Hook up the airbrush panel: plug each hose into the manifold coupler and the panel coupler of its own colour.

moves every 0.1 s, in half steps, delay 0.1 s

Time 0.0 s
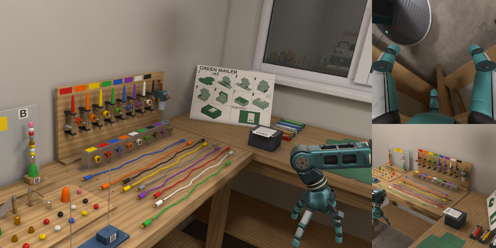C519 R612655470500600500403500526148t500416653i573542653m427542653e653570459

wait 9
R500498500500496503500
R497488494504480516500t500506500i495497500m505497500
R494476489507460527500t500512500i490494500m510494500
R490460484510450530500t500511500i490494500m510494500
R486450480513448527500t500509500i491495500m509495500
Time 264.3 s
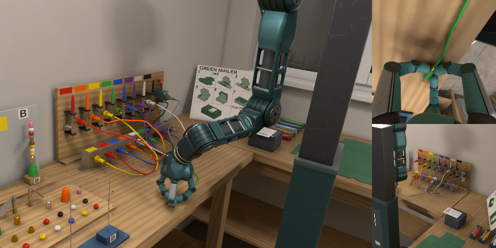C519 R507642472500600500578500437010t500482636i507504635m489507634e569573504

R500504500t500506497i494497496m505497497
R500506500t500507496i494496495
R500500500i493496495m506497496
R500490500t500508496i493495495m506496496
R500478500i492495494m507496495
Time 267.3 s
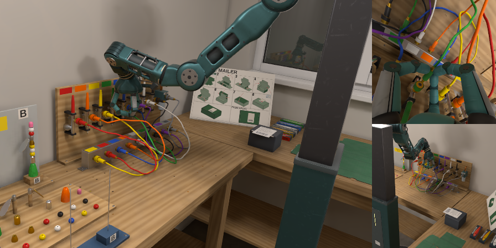C519 R458604547502600499454500411007t500482635i506503635m491505635e512553515

R500500500i494492492m506495494
Ri494492493m506495495
Ri494492493m506495495
R496500501499500499500i494492493m506495495
R491502503497502494500i494491492m505495494
R487502507497502494500i494491492m505495494
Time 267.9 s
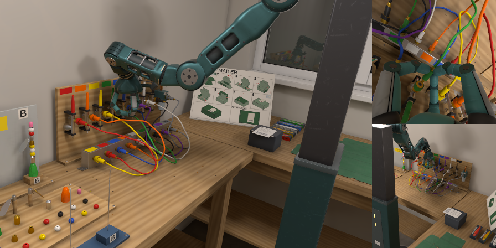C519 R457604547503600498455500411007t500482635i506503635m491505635e511552515

R486500508i494491492m505495494
R484498510499500499500i494491493m505495495
R483498511i494491493m505495495
R484496510i494491493m505495495
Ri494491492m505495494
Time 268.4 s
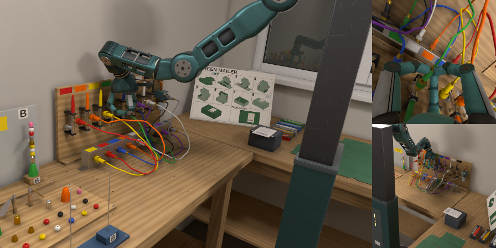C519 R454604548506600496454500411007t500482635i506504635m491505634e506547517

Ri494491492m505495494
Ri494491492m505495494
Ri494491492m505495494
Ri494491492m505495495
R489498508t500515489i488488486m510492489
R483498511501498501500t500521484i481484477m518488481
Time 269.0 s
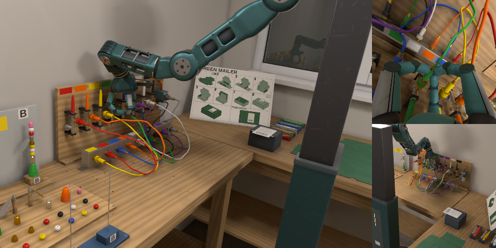C519 R454604549506600496454500411007t500482635i506504635m491505635e505546518

R477496517i481484476m518488480
R473494518i481484476m518488480
R467494521501498504500t500520486i478488474m520488477
R463494525
R466494522t500522485i476486473m522487476
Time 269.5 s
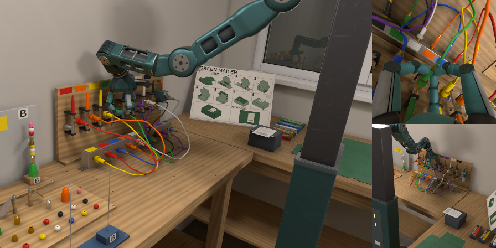C519 R453604549507600496455500411006t500483635i506503635m491505635e503544518

R467494521
hold
hold
R479498515
R489498508501502504500
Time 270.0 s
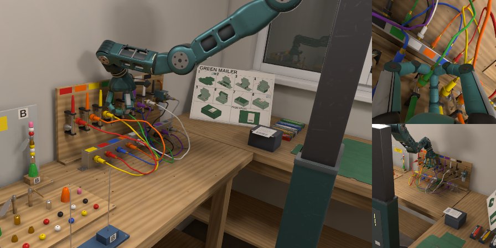C519 R453604550507600496455499411006t500483635i506503636m492505635e502542519

R493500504
R499500501
R501500499501500501500
R504500499
hold
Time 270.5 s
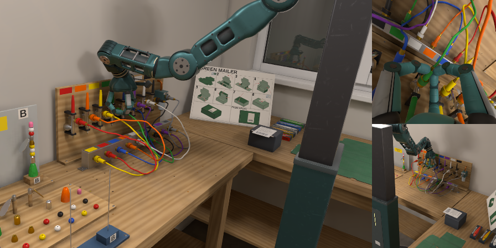C519 R453604549505600497454499411005t500483635i505503636m492505636e505546518

Rt500523484i476486472m523487474
hold
hold
Rt500521486i479488476m520488478
R503500500t500511493i492495488m509495489
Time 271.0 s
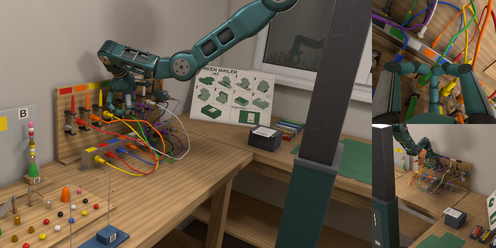C519 R453604549505600497454499411005t500483635i505503636m492505636e505546518

Rt500499499i509505498m494504498
Rt500494502i516509501m488507501
R503496500t500494502i517510502m486508502
R503492497t500494502
R511484492t500498501i504502501m496502501
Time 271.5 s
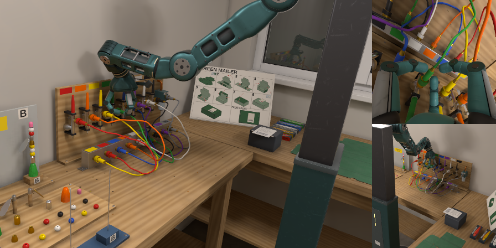C519 R453603549505600497454499411029t500477636i519511636m481511636e505547518

R524478485500498500500t500500499m501500500
R540476475501482504500t500501500i499499500
R551476466504466510500
R561482462504462513500
R567488462506468511500
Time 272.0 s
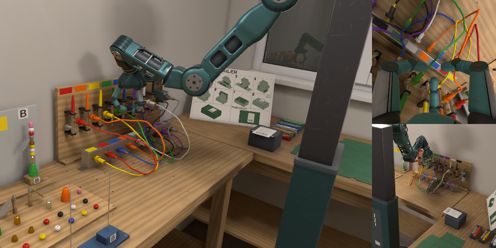C519 R462597543500600499469499405031t500476637i521512637m480512636e516556513

R567490462506474511500
R564490465507480513500
R564490465507484513500
R564488465507488510500
R562488466507492510500
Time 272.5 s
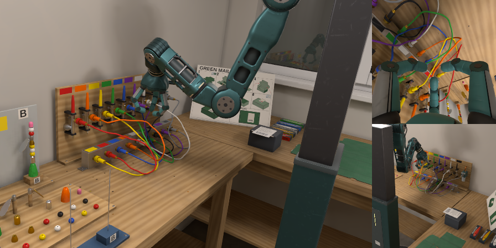C519 R480594534488599505489503401031t500476637i521512637m480512636e540569505

R561488468506496511500
R550490473506496511500
R534494480506496511500
R518498490
R506500497501500501500
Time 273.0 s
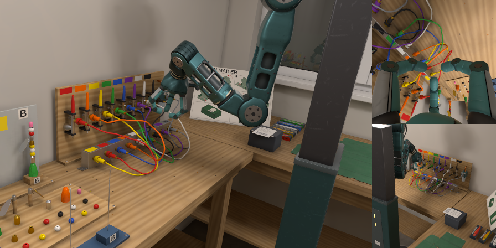C519 R493592527477597510493508401031t500476637i521512637m480512636e559573501

R500500500500500500500
hold
hold
R500500500
hold
hold
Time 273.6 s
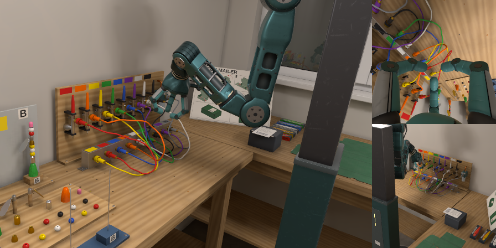C519 R493592527477597510493508401031t500476637i521512637m480512636e560573501

hold
hold
hold
hold
hold
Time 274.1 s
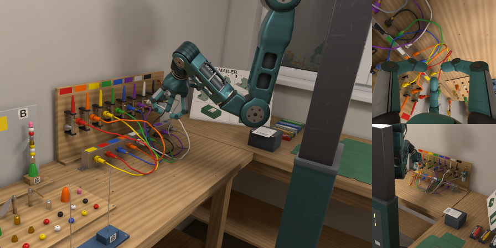C519 R493592527477597510493508401031t500476637i521512637m480512636e560573501

hold
hold
hold
hold
hold
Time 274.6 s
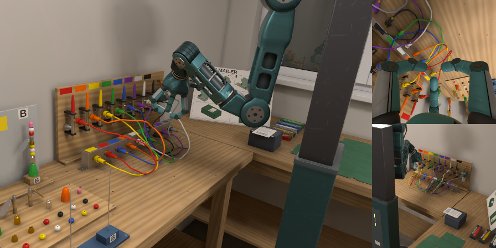C519 R493592527477597510493508401031t500476637i521512637m480512636e560573501

done
